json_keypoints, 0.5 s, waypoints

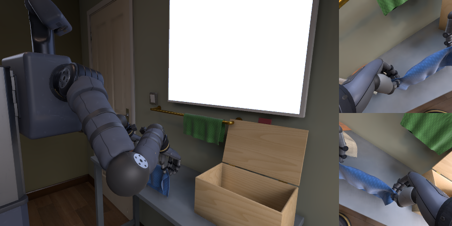R 393 -296 121, -3 15 -99, 99 -14 -5, 1, tips 15 41 123, 21 57 126, 4 57 125, -12 50 120, -28 53 109. L 420 -102 121, -6 -12 -99, -99 14 5, 2, tips 16 -42 122, 21 -57 125, 4 -59 124, -13 -60 121, -28 -57 109. Camera -224 -815 506, 77 62 -15, 63 -77 1
{"right": {"points": [396.9, -313.1, 239.6, 382.8, -294.1, 121.4, 403.8, -297.2, 120.3], "thumb": [15.3, 40.6, 123.0], "index": [21.0, 57.2, 125.7], "middle": [3.9, 56.5, 125.2], "ring": [-12.4, 49.8, 120.4], "little": [-27.6, 53.1, 109.3]}, "left": {"points": [428.1, -87.4, 239.7, 409.7, -100.8, 121.4, 431.0, -103.8, 120.4], "thumb": [15.6, -41.7, 122.3], "index": [20.9, -57.3, 124.7], "middle": [3.6, -59.2, 124.2], "ring": [-12.5, -60.0, 121.0], "little": [-27.9, -56.6, 109.4]}}

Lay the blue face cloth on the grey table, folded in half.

{"right": {"points": [481.7, -325.4, 166.6, 475.2, -307.8, 47.6, 495.1, -310.6, 47.8], "thumb": [16.6, 50.9, 119.3], "index": [20.4, 49.1, 122.6], "middle": [4.5, 53.1, 124.2], "little": [-27.4, 53.8, 109.3]}, "left": {"points": [514.1, -98.8, 167.1, 502.9, -113.5, 48.1, 522.7, -116.4, 48.3], "thumb": [16.5, -49.6, 119.2], "index": [20.5, -52.1, 123.1], "middle": [3.8, -57.1, 123.4], "ring": [-12.4, -60.6, 121.6], "little": [-27.8, -56.6, 109.4]}}
